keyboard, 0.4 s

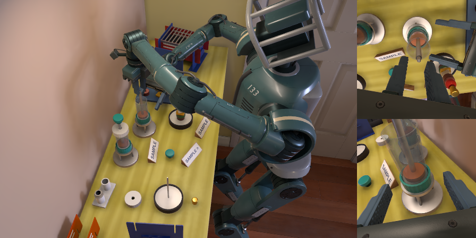R -128 968 960, -41 41 -81, -89 1 45, 78. L -144 839 910, 0 100 0, 55 0 84, 26. Base. Camera 1075, 0 74 67, 100 0 0

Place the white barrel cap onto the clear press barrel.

L> d16 f3 s57 q2 z48
